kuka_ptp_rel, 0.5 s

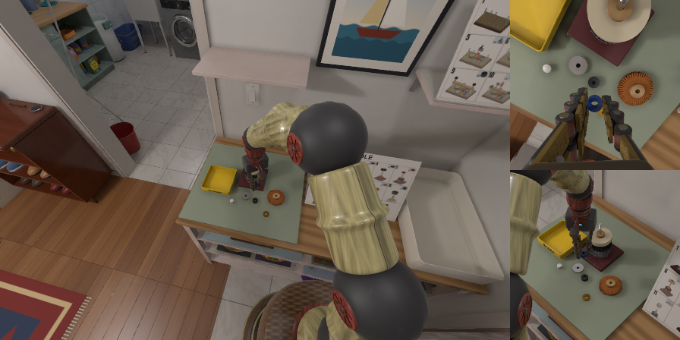R joints -22 18 30 90 -1 43 -1, 565 213 993, 0 -1 -100, 40 -92 1, 19. Torso joints 286. Camera 52 197 1769, 60 2 -80, 4 -100 0

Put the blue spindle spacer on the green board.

PTP_REL {A1 -0.94, A2 4.27, A3 6.10, A4 1.91, A5 -0.13, A6 -12.28, A7 1.12}
GRIP(12.0)
